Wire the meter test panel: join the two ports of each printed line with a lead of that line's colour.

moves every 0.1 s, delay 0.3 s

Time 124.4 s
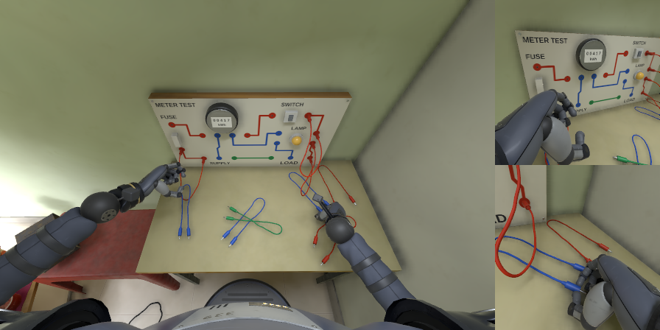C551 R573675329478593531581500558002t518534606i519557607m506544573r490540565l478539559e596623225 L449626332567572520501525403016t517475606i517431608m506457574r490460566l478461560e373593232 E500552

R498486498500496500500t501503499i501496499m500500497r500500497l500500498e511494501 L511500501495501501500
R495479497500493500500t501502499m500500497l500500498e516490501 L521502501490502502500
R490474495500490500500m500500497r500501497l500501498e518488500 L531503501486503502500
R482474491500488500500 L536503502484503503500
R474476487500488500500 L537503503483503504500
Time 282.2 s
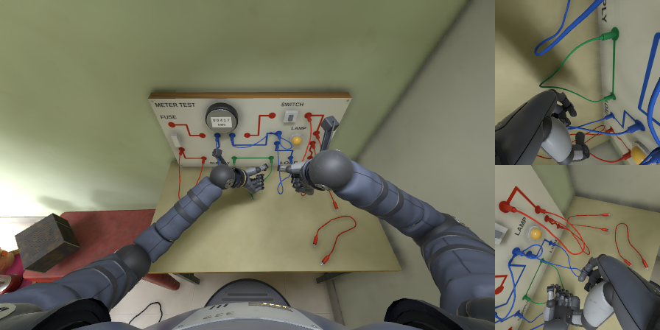C551 R528611332440562550577562516016t517525606i517569607m506544575r490540566l478539560e603601284 L517641354586513549518402495017t517476607i517431608m507457574r490460566l478461560e428625271 E500552

L471494461506504504500
L469496464506504504500
L472496467505504503500
L480497476503503503500
L488498485502502502500
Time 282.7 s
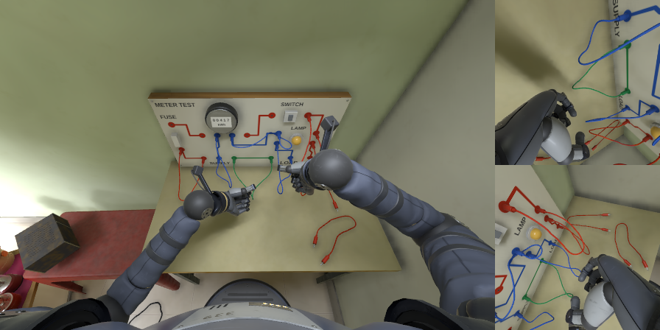C551 R528611332440562550577562516016t517525606i517569607m506544575r490540566l478539560e603601284 L503636328589515544525405483017t517476607i517431608m507457574r490460566l478461560e422631246 E500552

L495500494
hold
L500500500
hold
hold
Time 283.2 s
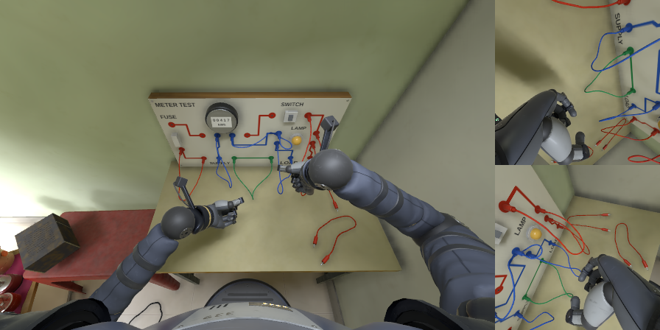C551 R528611332440562550577562516016t517525606i517569607m506544575r490540566l478539560e603601284 L495635319590517541528406478017t517476607i517431608m507457574r490460566l478461560e410627235 E500552

hold
R499502499499498500500
R499504498498496499500e500503497
R499506498497494499500e499505495
R498507497496492498500e500505495
R498509496496490498500e500506493
R498511495496488498500e500508490
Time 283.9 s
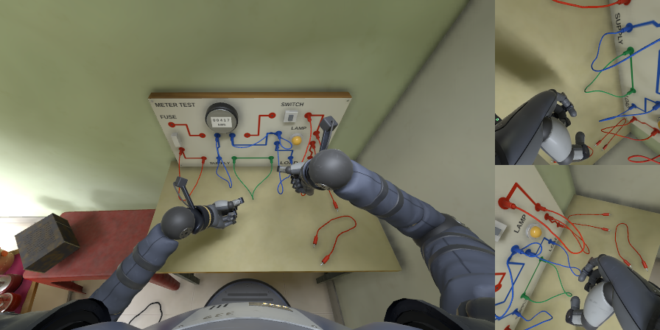C551 R528611332439563548577562517016t517525606i517569607m506544575r490540566l478539560e603602283 L495635319590517541527406478017t517476607i517431608m507457574r490460566l478461560e411627235 E500552

R498513493495486498500e500509489
R498514492494484498500e500509488
R498515491494483499500e500509486
R499515490495481499500e500510484
R500516489495479500500e500511483
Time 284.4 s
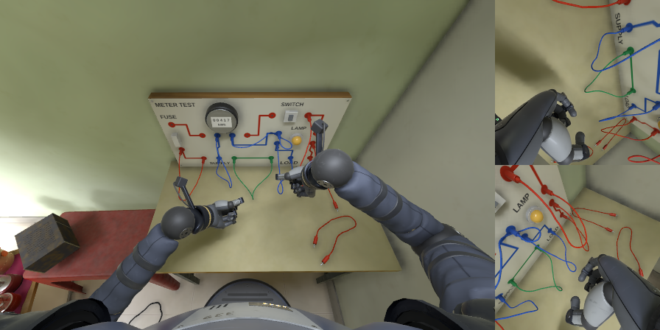C551 R526617328434569529575560528016t517525606i517569607m506544575r490540566l478539560e603606279 L495635319590517541527406478017t517476607i517431608m507457574r490460566l478461560e411627235 E500552

R500516488495478501500e500510482
R501516487496478502500e500510481
R502516486497477503500e501510479
R504517485498476504500e501510477
R505516485499475505500e500509476
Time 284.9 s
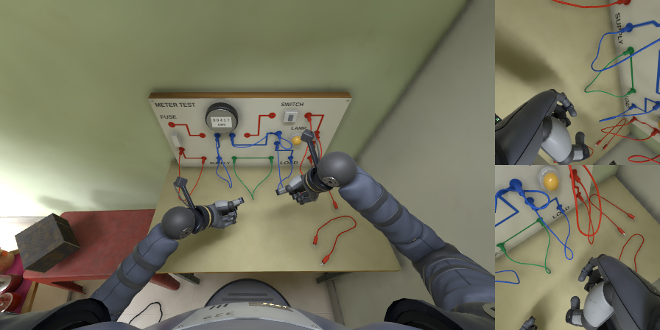C551 R526625322430571499563563545016t517525606i517569607m506544575r490540566l478539560e603611270 L495635319590517541527406478017t517476607i517431608m507457574r490460566l478461560e411627235 E500552

R507516484501475507500e500508475
R509516484502476508500e501508473
R511516484504477508500e501507473
R512515484506478508500e500505473
R513515484507479509500e500503473
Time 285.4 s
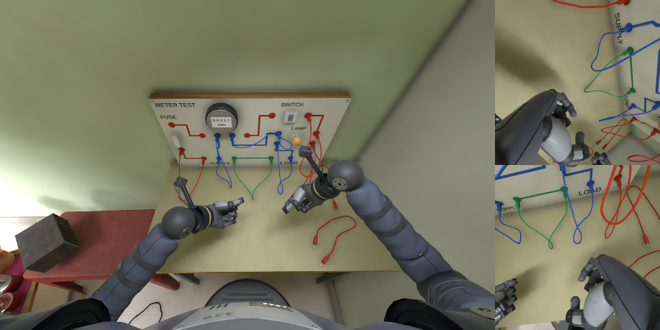C551 R528634312433564462529569566016t517525606i517569607m506544575r490540566l478539560e604616258 L495635319590517541527406478017t517476607i517431608m507457574r490460566l478461560e410627235 E500552

R515515485508480509500e500502473
R516515485510481509500e500501473
R517515486511482509500e501500473
R519515486512484509500e501499474
R520514487513486508500e501499474
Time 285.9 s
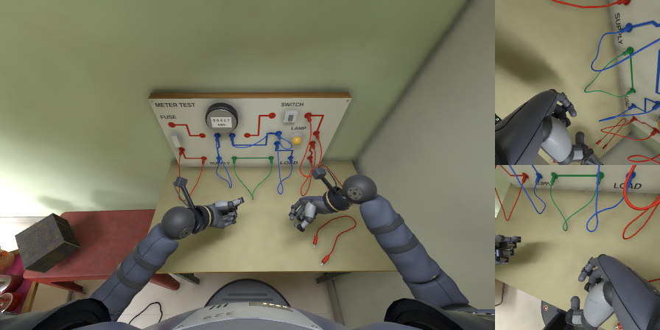C551 R536643303443559443489563577016t517525606i517569607m506544575r490540566l478539560e604619243 L495635319590517541527406478017t517476607i517431608m507457574r490460566l478461560e410627235 E500552

R520514487513487507500e500497475
R520513487514488506500e500496477
R520513488514490505500e500495477
R520512489513491504500e501495479
R520512490513492502500e501495481
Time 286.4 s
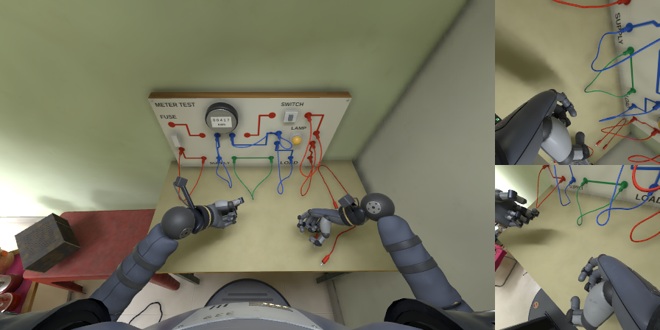C551 R546651296450564441457540581016t517525606i517569607m506544575r490540566l478539560e604618229 L495635319590517541527406478017t517476607i517431608m507457574r490460566l478461560e410627235 E500552

R519511490513493502500
R517509491511494502500
R516508492510495501500
R515507493509496500500
R513506493508497499500
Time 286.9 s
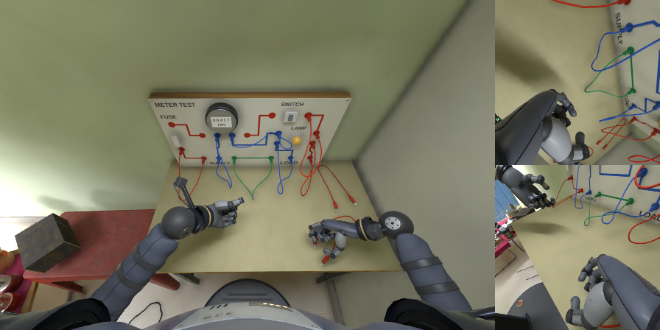C551 R557658290454574451442516580016t517525606i517569607m506544575r490540566l478539560e605615217 L495635319590517541528406478017t517476607i517431608m507457574r490460566l478461560e410627235 E500552

R511505494507497499500
R508504496506498500500
R506503497504499500500
R504502498502499500500
hold
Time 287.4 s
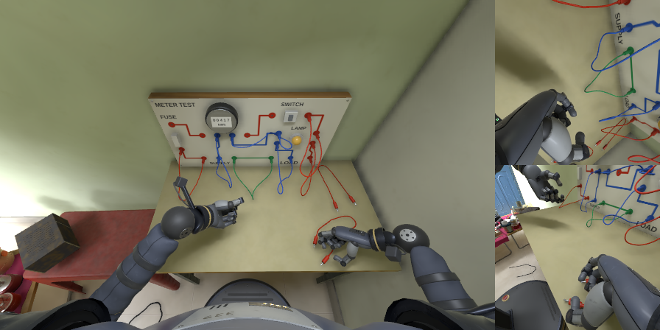C551 R565661287457581461436503577016t517525606i517569607m506544575r490540566l478539560e605613211 L495634319590517541527406478017t517476607i517431608m507457574r490460566l478461560e410627235 E500552

hold
R500501500
R500508500t501504500i500495500
R500516500500500499500
R500523501
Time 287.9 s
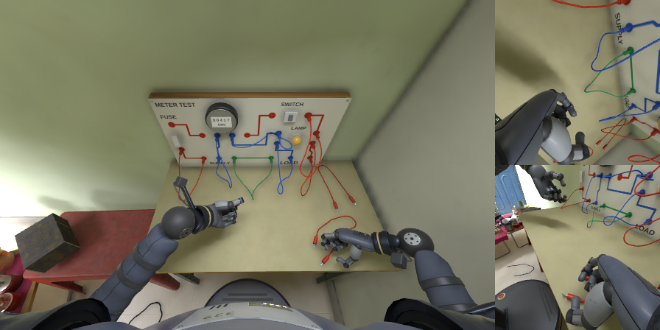C551 R567663286457583463435500576016t517525606i517569607m506544575r490540566l478539560e605612209 L495634319590517541527406478017t517476607i517431608m507457574r490460566l478461560e410627235 E500552

R500526500t500502500i500495500
R500520500i501495500
R500512500t500502500i501495500
Rt500503500i501495500
Rt500503500i500495500
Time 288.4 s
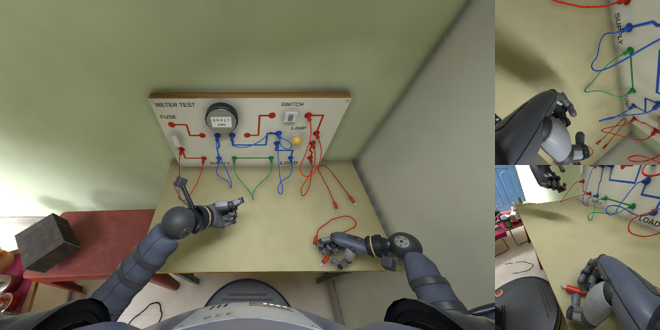C551 R567673286458583463435501576009t518529606i518563608m506544575r490540566l478539560e603615211 L495634319590517541528406478017t517476607i517431608m507457574r490460566l478461560e410627235 E500552

Rt500504500i500495500
Ri500497500
Rt500501499i500498499m500500499l500500499
Rt501504498i501494497m500500497r500500498l500500498
Rt501508496i502491495r500500497l501500497
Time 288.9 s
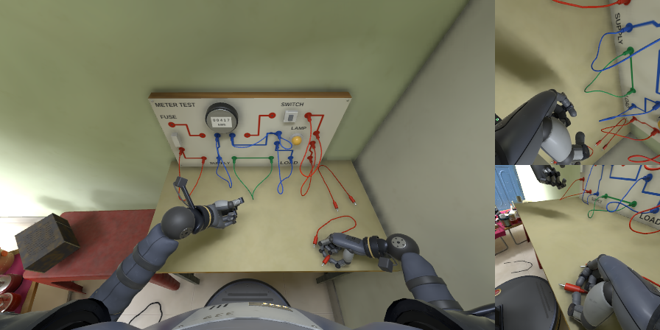C551 R567675286458583464435500576002t517533607i518557608m506544574r490540566l479539560e602616211 L495634319590517541527406478017t517476607i517431608m507457574r490460566l478461560e411627235 E500552

R500499500m500500497 L497500501502501501500
R500497500m500500497r500500497l501501497 L494499502504503503500
R499490500498501501500i501493497m500500497r500500497 L490498503508505506500
R497482501496503502500t500504498i500495498m500500497l500500498 L486497505511508508500
R495476503493505503500i500496498m500500497r500500497l500500498 L484496505512509509500e474485508
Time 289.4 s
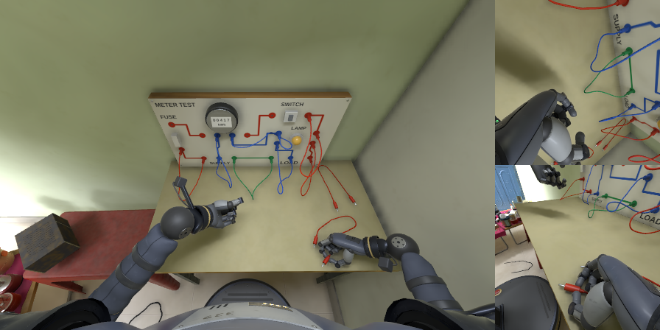C551 R567674286458583463435500576001t518534606i519556608m506544571r490540563l479539557e602615211 L494635319590517540528407476017t517476607i517431608m507457574r490460566l478461560e410627235 E500552

R492474504489506504500m500500497l500500498 L483496505512509510500
R489476505487507504500i501495498r500501498l500501498 L482496506513509511500
R487481506485508505500m500501498 L483496506513509510500
R486484507484509506500 L483496505513509510500
R485486508484510506500r499501499 L483496505513509510500
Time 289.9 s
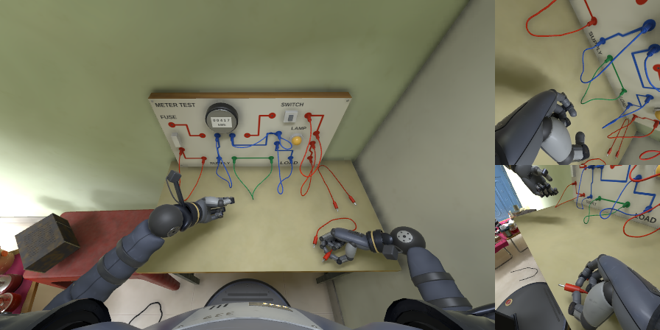C551 R564663287451576457441508580001t517534606i518556608m506544566r490540559l479540554e604614212 L487633321592525531537420453017t517476607i517431608m507457574r490460566l478461560e399621238 E500552

R485488507484510506500 L483495506513509510500
R484488507485509506500 L483495506513509510500
R484488507485509505500 L483496505513509510500
R485487507484509505500 L484496505513509510500
R485488507484510506500 L484496505513509510500
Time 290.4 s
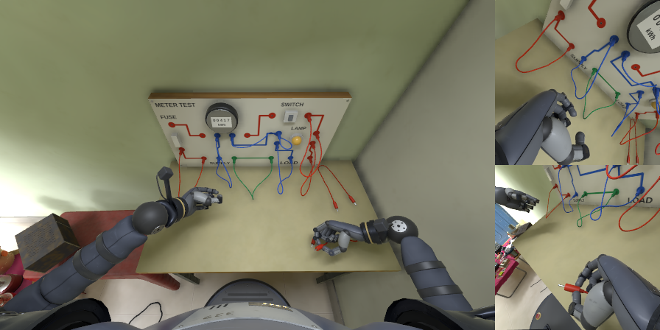C551 R556655290436555447454527584001t517534606i519556609m506545565r490542558l478541553e604616217 L477631324590536522541443429017t517476607i517431608m507457574r490460566l478461560e387612240 E500552

R484488508484510505500 L484496505512509510500
R482486510485510503500 L483496505512509510500
R481485512486511501500 L483496505513510510500
R479484515486512498500 L483496505513510510500
R477482518486512496500 L484496505513509510500
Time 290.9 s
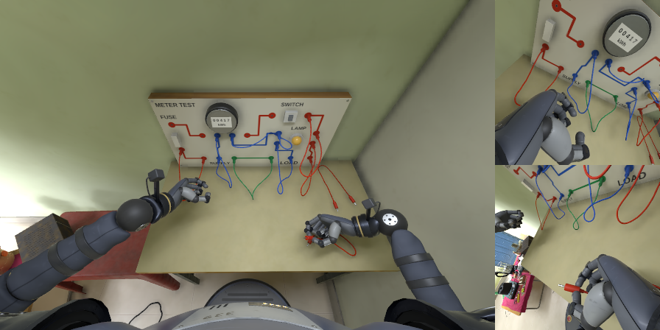C551 R546647295422533446465548580001t517534606i519556609m506545565r490542558l478541553e602618221 L468630326585549517535469412017t517476607i517431608m507457574r490460566l478461560e377601241 E500552

R476481520486512495500e494508521 L484496505513509510500
R476481521485512495500i501494497 L484496505513509510500
R476481520485512495500t501505498m500500499r500501499l500501499 L484496504513509510500
R476481520486513495500t501506497i502493496 L484496504512509510500
R476481520486513495500t501507497i502492496r500501498 L484496504512508510500
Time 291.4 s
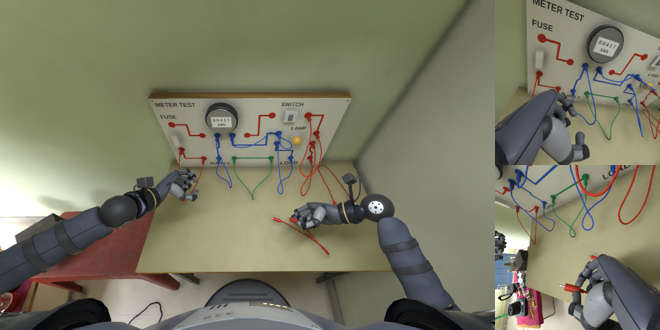C551 R534637304413525457485570570001t517534606i519556609m506545565r490542558l478541553e600621228 L458628329577561516521498402017t517476607i517431608m507457574r490460566l478461560e370589241 E500552

R476481520486513495500t501506497i501493496m500500499l500500499 L486496504511508509500
R478483520488513495500i500494497r500501499 L490498503509506507500
R480486521491514495500i500493496 L493499502506504504500
R483489523494516495500t500504498i500496497 L497499501
R486490524497518495500m500500501r500500501l501500501
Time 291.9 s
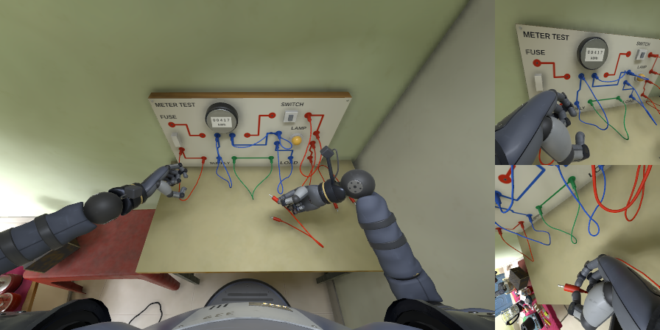C551 R520627316407524473508586550001t518534607i519556608m506545563r490543556l478542551e595625246 L450626331568571519504522403017t517476607i517431608m507457574r490460566l478461560e366579241 E500552

R487492524498519495500i501496498
R487492524498519495500i501495498r500499501
R487493524498518495500
R487493524499518495500
R486493524499519494500
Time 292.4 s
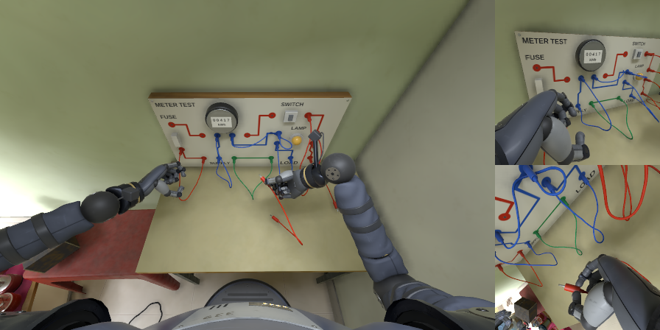C551 R511622329405532501530588537001t517534606i519556608m506545564r490543557l478542552e585626259 L449626332567572520501526403017t517476607i517431608m507457574r490460566l478461560e365577241 E500552

R486493524498519494500e478494526
R486493524498518494500e487488531
R486493525499518495500e492484534
R487494527499518495500e484485531 L500500500
R488495529498517496500e475487527
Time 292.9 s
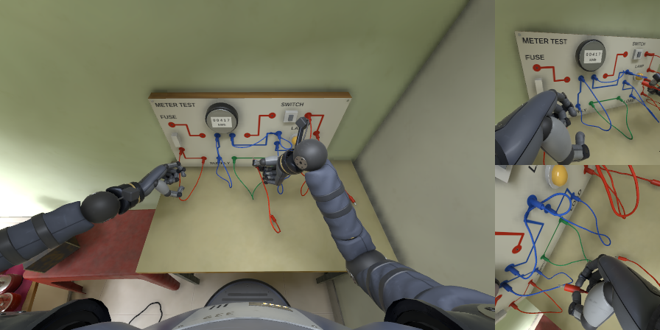C551 R504618344415542531549585520001t517534606i519556608m506545564r490542557l478542552e572626271 L449626332567572520501526403017t517476607i517431608m507457574r490460566l478461560e365577241 E500552

R489499535497514498500e474486524
R492504540497511499500
R496509537497508500500t501504498m500500501l500499501
R498512529498505501500t501505498i501494497
R500514520t501506497i501493496m500500499r500501499l500500499
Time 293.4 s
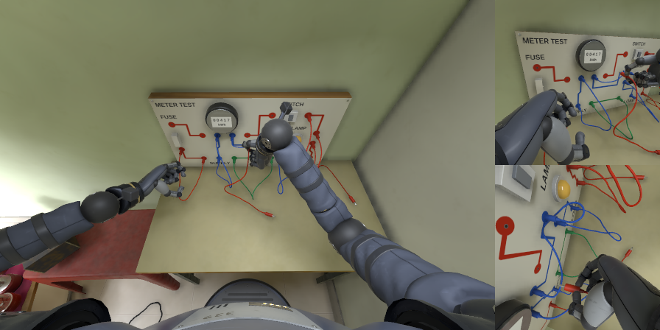C551 R498617362431549553558581501001t517534606i519556608m506545564r490542557l478542552e562618287 L449626332567572520501526403017t517476607i517431608m507457574r490460566l478461560e365577241 E500552

R501515511t501507497
R501512506t500506497
R501508503t500504498i501495498
R500504501m500500501l501500501
Rr500499501
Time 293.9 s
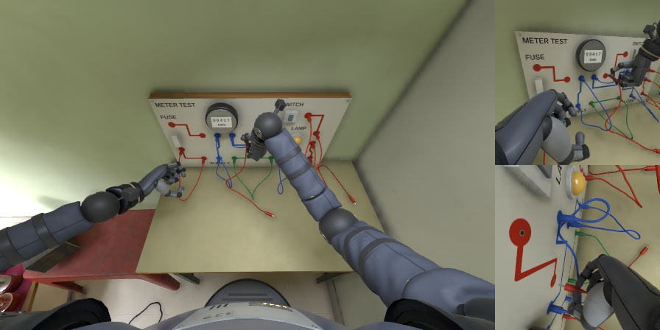C551 R497624374434550556558582495001t517534606i519556608m506545563r490543557l478541551e557614292 L449626332567572520501526403017t517476607i517431608m507457574r490460566l478461560e365577241 E500552

R500500500
hold
R500500500499500500500
R501500502497499500500
R501500504495497500500
R501500506495497500500
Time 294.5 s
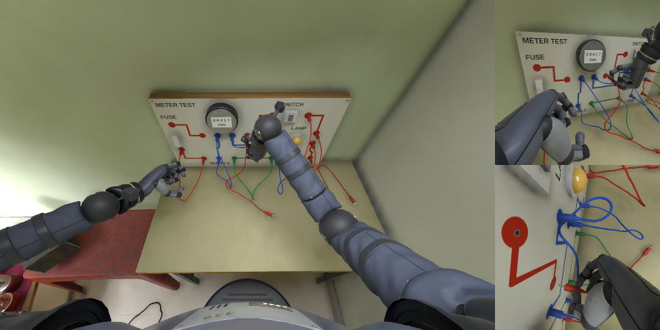C551 R497625375434550556558582495001t517534606i519556609m506545564r490542557l479541552e557614291 L449626332567572520501526403017t517476607i517431608m507457574r490460566l478461560e365577241 E500552

R500499507496498500500
R500500507
R500500506499499500500
R500500505
R501499504m500500501
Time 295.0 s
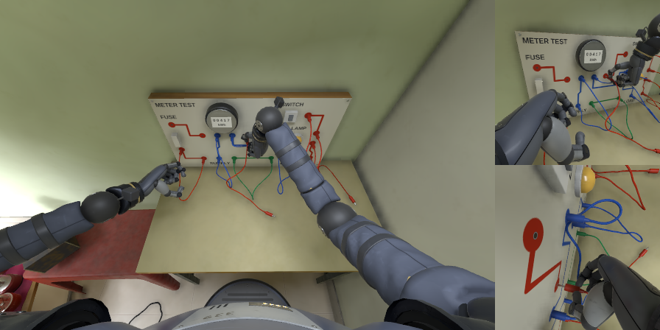C551 R497625377432554549558581491001t517534606i519556609m506545564r490542557l479541552e555611295 L449626332567572520501526403017t517476607i517431608m507457574r490460566l478461560e365577241 E500552

Rt501505498i501494497
Rt501506497i501493496m500500499r500501499l500500499
Rt502507497i502492496
hold
Rt502510495i502489494
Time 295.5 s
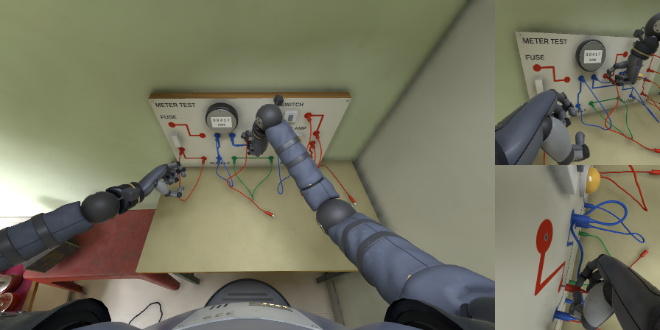C551 R497625379431555548558581491001t517534606i519556608m506545565r490542557l479541552e555610296 L449626332567572520501526403017t517476607i517431608m507457574r490460566l478461560e365577242 E500552

R500500504t502516491i502484490
R500500505t503518489i503483488e502496504
R501500506
R501500507i504482488
R501500507r499500499
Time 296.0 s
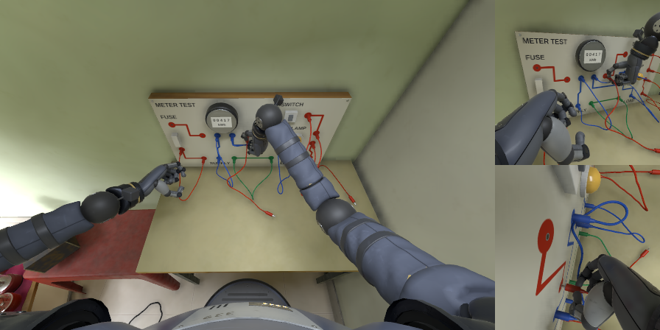C551 R497625379431554548558581491001t517534606i519556608m506545563r490543557l478541551e554610297 L449626332567572520501526403017t517476607i517431608m507457574r490460566l478461560e365577242 E500552

R501500508
R501500509
R501500510
hold
hold
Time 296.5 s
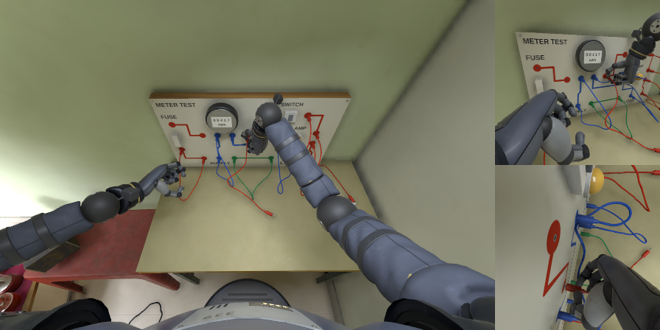C551 R497625381432555548558581491001t516535606i518556608m506545563r490543556l478541551e555609298 L449626332567572520501526403017t517476607i517431608m507457574r490460566l478461560e365577242 E500552

hold
R501500502
R500500499
R500500499
hold
